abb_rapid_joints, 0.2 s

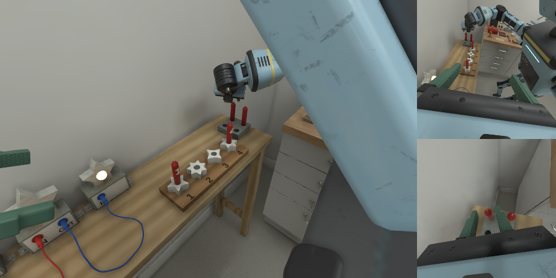R joints 134 47 -112 90 -122 97 113, 608 -446 150, 23 -68 -69, -95 -32 1, 38. L joints 99 46 -25 83 -49 102 -44, 494 250 370, -16 -90 -40, -99 17 1, 110. Torso joints 385. Base. Camera 218 255 566, 47 -63 -62, -81 -59 -1
T_ROB_R: MoveAbsJ [133.6,46.8,-112.5,89.9,-121.9,97.3,112.7], vmax, fine, tool0;
T_ROB_R: g_MoveTo 38.1;
T_ROB_L: MoveAbsJ [99.4,45.5,-25.4,83.1,-49.5,101.6,-43.9], vmax, fine, tool0;
T_ROB_L: g_MoveTo 110.0;
Set_torso [384.8];
Set_base [0.0,0.0,0.0];

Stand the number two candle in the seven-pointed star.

T_ROB_R: MoveAbsJ [131.9,46.8,-114.1,88.3,-122.7,94.4,113.0], vmax, fine, tool0;
T_ROB_L: MoveAbsJ [98.7,45.6,-25.4,83.2,-49.6,101.4,-44.3], vmax, fine, tool0;
Set_torso [388.4];
